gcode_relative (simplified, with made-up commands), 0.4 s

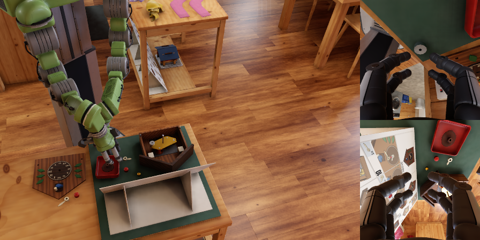R 570 -262 224, 13 22 -97, -86 51 0, 29, tips 19 -22 147, 18 22 147, -18 22 147, -18 -23 146. L 314 -190 52, -36 -16 -92, 41 -91 0, 33, tips 18 24 146, 18 -25 146, -18 -24 146, -18 24 147. Base. Camera 1287 -717 1277, -45 53 -72, 74 68 3

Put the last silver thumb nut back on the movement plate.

T1 G91 G1 X0.0 Y0.0 Z0.0 A0.0 B0.0 C0.0 S29.3
T2 G91 G1 X1.3 Y-0.2 Z-12.7 A0.0 B0.0 C0.0 S32.9
